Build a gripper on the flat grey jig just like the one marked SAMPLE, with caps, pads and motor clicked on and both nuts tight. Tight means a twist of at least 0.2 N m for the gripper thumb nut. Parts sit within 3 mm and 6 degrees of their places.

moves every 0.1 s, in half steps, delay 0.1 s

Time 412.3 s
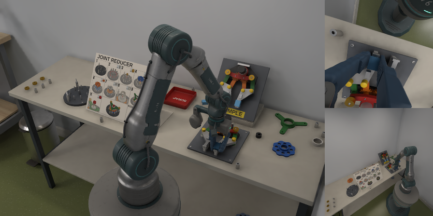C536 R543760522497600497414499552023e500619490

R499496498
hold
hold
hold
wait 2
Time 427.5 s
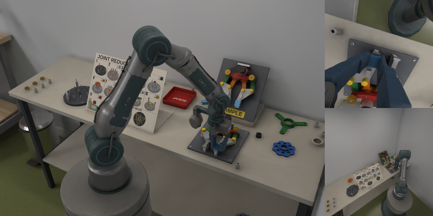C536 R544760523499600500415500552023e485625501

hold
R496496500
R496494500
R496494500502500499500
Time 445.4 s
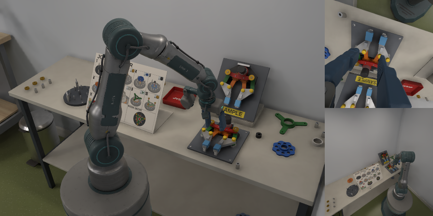C536 R539737534511598518415500552050e463615494

hold
hold
hold
hold
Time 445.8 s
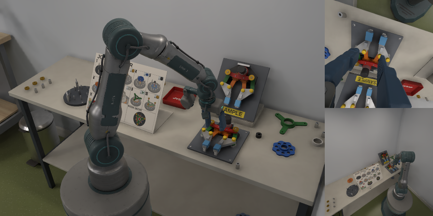C536 R539737534511598518415500552050e463615494

done
